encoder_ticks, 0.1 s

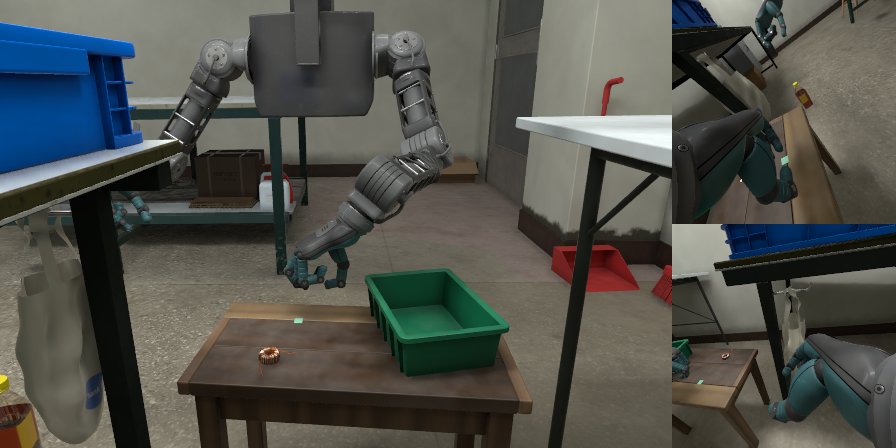R joints 5 33 2 107 57 -63 28, 555 -273 570, 8 63 -77, 99 -13 0, 29, tips 15 16 124, 15 77 125, 6 44 74, -10 40 66. L joints 42 11 -29 60 61 -75 -63, 620 78 466, 1 -4 -100, -20 98 -4, 14, tips 17 -27 106, 17 -68 108, 6 -43 74, -10 -40 66. Torso joints 7. Base. Camera 1352 184 814, -95 -9 -29, -9 100 -2
2109,2419,2069,3264,2691,1334,2363,29,15,16,124,15,77,125,6,44,74,-10,40,66,2522,2168,1715,2730,2742,1199,1332,14,17,-27,106,17,-68,108,6,-43,74,-10,-40,66,7,0,0,2048

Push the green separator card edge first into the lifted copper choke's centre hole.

2109,2419,2069,3263,2692,1334,2362,29,15,16,124,16,77,125,6,44,74,-10,40,66,2543,2143,1710,2665,2741,1222,1304,14,17,-27,107,17,-67,108,6,-43,75,-10,-40,66,7,0,0,2048
